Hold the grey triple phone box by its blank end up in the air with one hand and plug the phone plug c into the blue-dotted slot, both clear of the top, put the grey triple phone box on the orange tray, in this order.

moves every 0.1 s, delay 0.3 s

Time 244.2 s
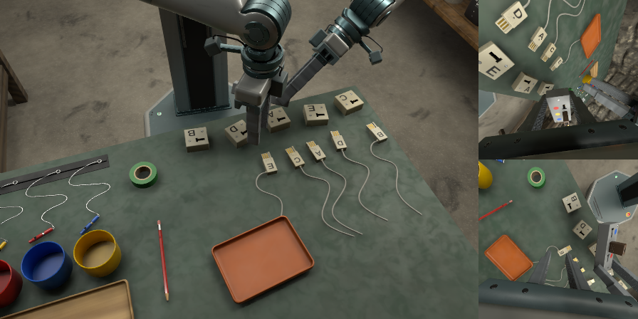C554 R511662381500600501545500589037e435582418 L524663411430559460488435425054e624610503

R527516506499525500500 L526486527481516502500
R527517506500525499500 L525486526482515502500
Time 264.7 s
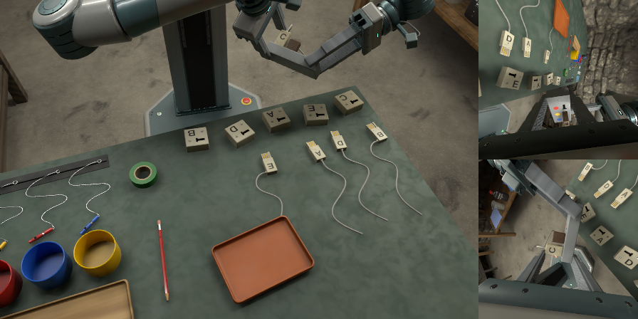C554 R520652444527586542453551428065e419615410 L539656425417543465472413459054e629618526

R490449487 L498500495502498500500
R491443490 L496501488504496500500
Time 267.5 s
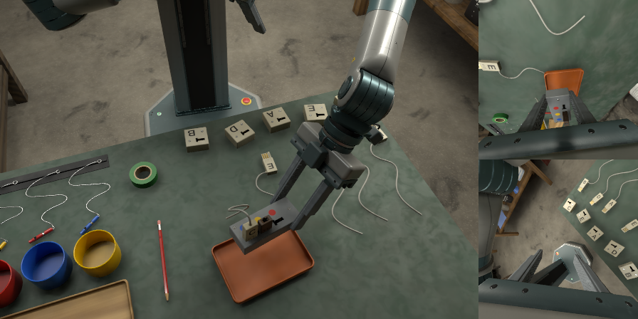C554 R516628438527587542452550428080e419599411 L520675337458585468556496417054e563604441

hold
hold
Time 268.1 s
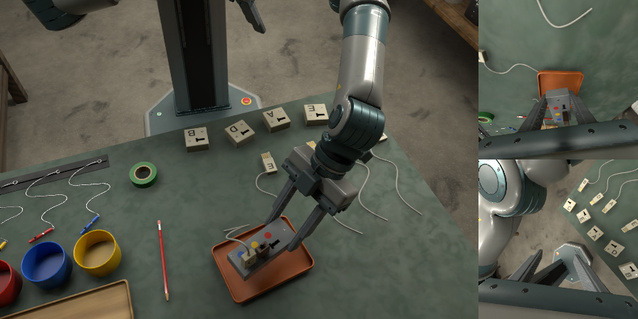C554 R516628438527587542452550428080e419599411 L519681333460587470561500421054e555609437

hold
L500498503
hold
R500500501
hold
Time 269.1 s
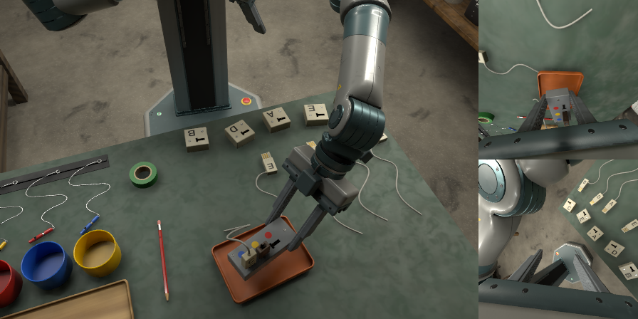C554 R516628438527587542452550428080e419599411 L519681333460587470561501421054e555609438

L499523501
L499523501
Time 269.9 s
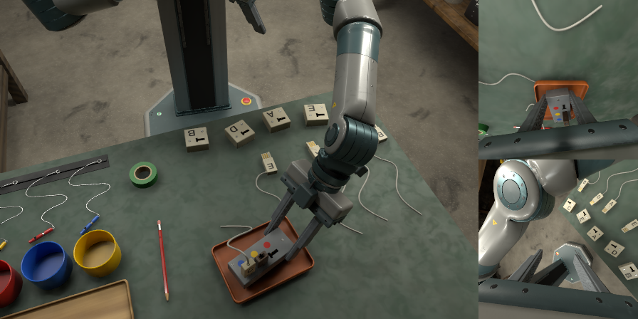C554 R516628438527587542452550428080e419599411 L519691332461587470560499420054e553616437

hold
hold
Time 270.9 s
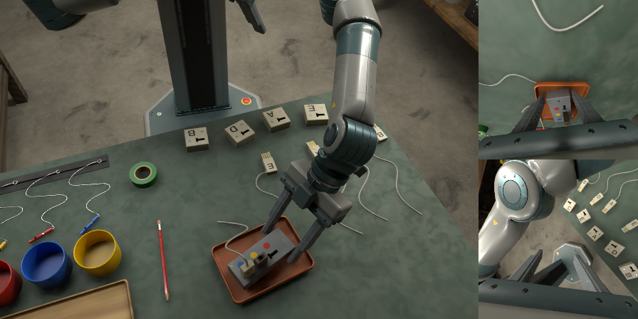C554 R516628438527587542452550428080e419599411 L519691333460587470560499420069e553617437

L512469512
L514460516
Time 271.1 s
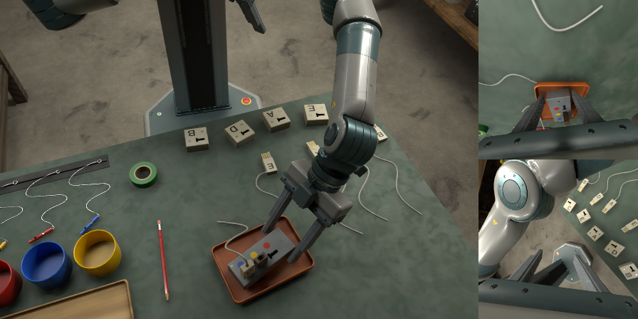C554 R516628438527587542452550428080e419599411 L519691333460587470560500420069e554616437

L513455519
L509453521
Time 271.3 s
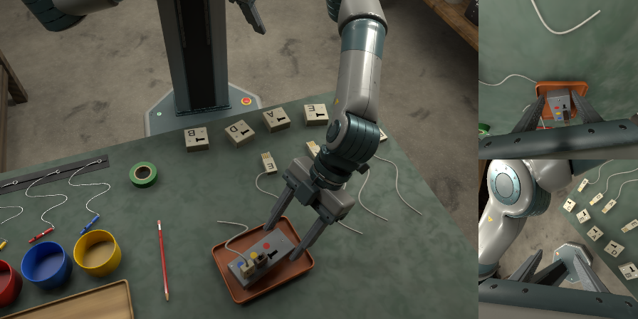C554 R516628438527586542452550428080e419599411 L521688334461587470560500420069e558613439

L505453521e522465513
L503460519
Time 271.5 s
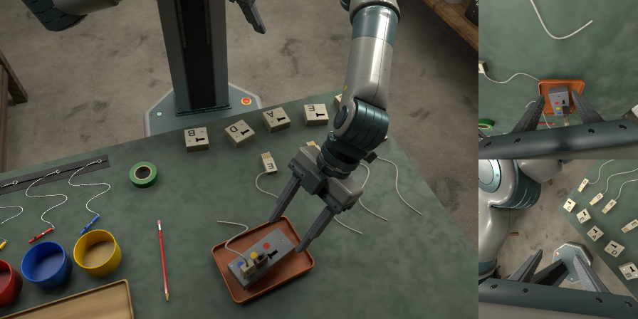C554 R516628438527587542452550428080e419599411 L524681337461587469560499420069e564607441

L501470515
L500482509
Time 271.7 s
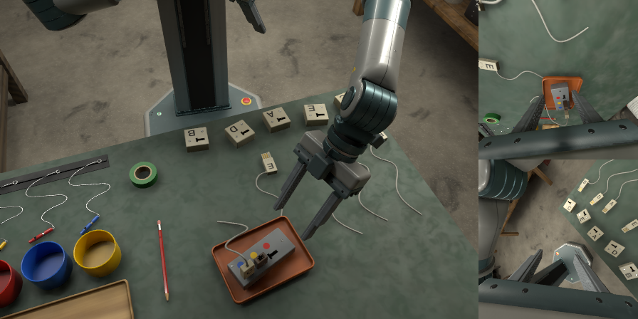C554 R516628438527587542452550428080e419599411 L525673340461587469560499420069e569601444

hold
hold
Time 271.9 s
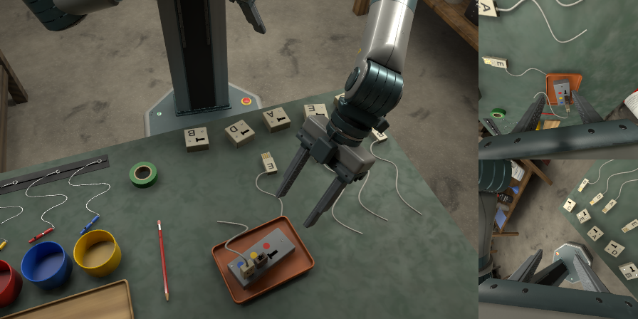C554 R516628438527587542452550428080e419599411 L525668342461587469560499420069e572596446

hold
hold
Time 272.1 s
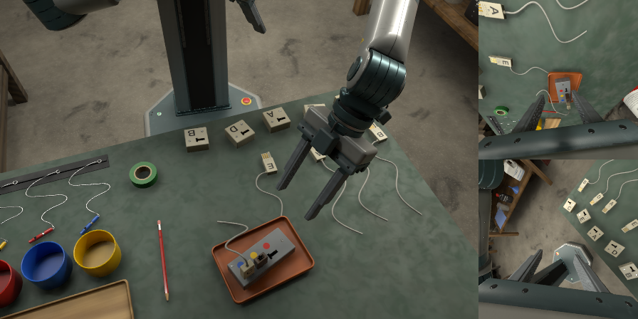C554 R516628438527587542452550428080e419599411 L525666343461587470560499420069e573594446

L499499502
hold
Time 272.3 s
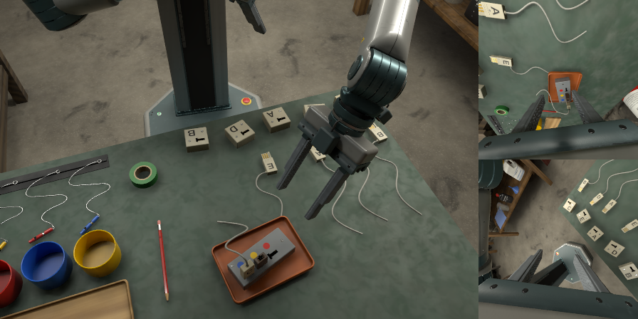C554 R516628438527587542452550428080e419599411 L525666343460587470560500420069e573594446

hold
hold
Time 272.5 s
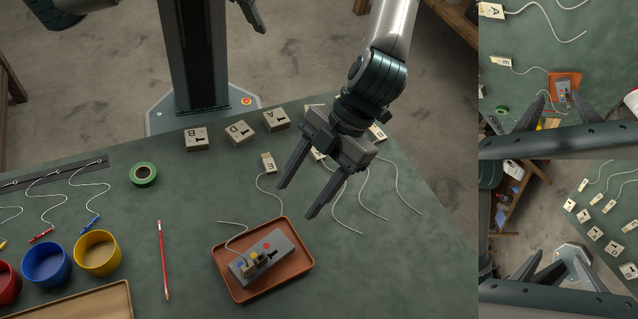C554 R516628438527587542452550428080e419599411 L525666343460587470560500420069e573594446

R499499501
hold
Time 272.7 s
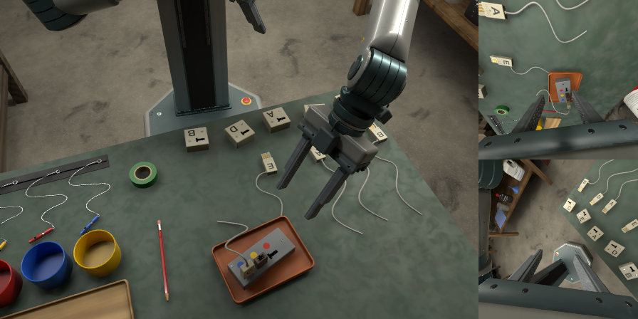C554 R516628438527587542452550428080e419599411 L525666343460587470560500420069e573594446

hold
hold
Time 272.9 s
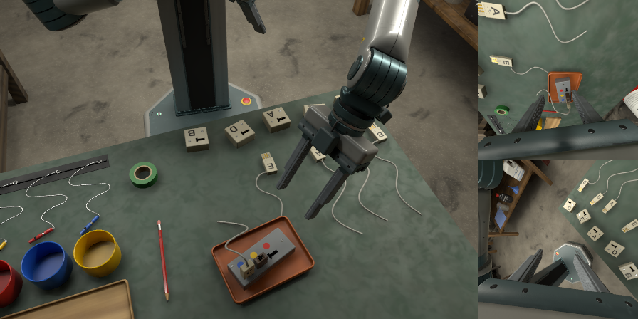C554 R516628438527587542452550428080e419599411 L525666343460587470560500420069e573595446

done
